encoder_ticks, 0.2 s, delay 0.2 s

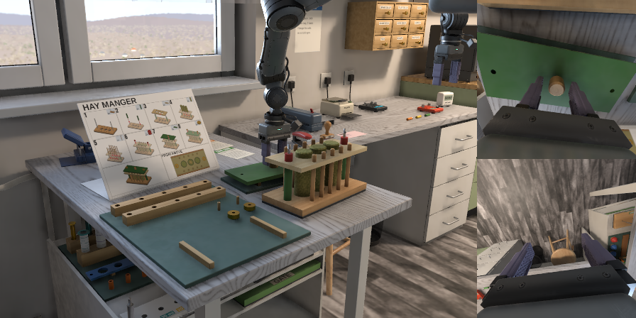R joints 64 73 -85 142 -83 -21 157, 254 -299 1042, 0 0 -100, 0 100 0, 94. L joints 61 40 -106 73 -51 -12 120, 454 312 811, 0 0 -100, 3 100 0, 52. Torso joints 579. Base. Camera -606 1207 1253, 78 -55 -30, -58 -81 0
2771,2882,1080,3666,1101,1812,3838,94,2742,2507,845,2878,1472,1917,3412,52,579,0,0,2048

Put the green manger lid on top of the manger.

2771,2882,1080,3666,1102,1812,3838,94,2731,2498,844,2858,1485,1919,3403,52,579,0,0,2048
